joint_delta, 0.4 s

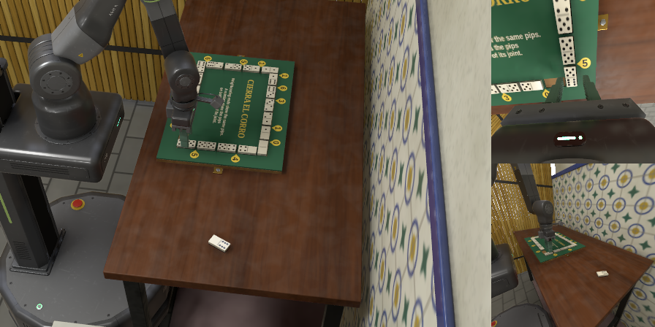R joints -22 45 123 0 12 23, 355 51 54, 0 0 -100, 0 -100 0, 38. Torso joints 480. Base. Camera 658 -1175 1373, -8 66 -75, 99 13 1

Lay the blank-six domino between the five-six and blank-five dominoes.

R641452453502594411500 B500500500
